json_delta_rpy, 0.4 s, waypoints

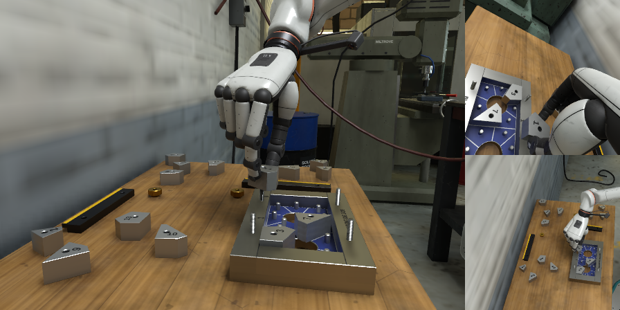R 563 59 111, 3 2 -100, 42 91 3, 17, tips 21 40 176, 21 92 178, 10 63 90, -14 60 80, -31 59 73. Base. Camera 520 618 243, 16 -97 -20, -99 -16 1

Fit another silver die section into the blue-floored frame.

{"arm": {"position": {"x": -29.4, "y": 41.2, "z": -12.8}, "rotation": {"roll": 0.7, "pitch": 1.4, "yaw": 10.9}, "grip": 0.01, "thumb": {"thumb_x": 2.2, "thumb_y": 25.0, "thumb_z": -7.5}, "index": {"index_x": 3.8, "index_y": -23.3, "index_z": -7.6}, "middle": {"middle_x": -0.1, "middle_y": -0.5, "middle_z": 0.2}, "ring": {"ring_x": -0.2, "ring_y": 0.3, "ring_z": -0.4}, "little": {"little_x": 1.0, "little_y": -0.6, "little_z": 0.5}}}
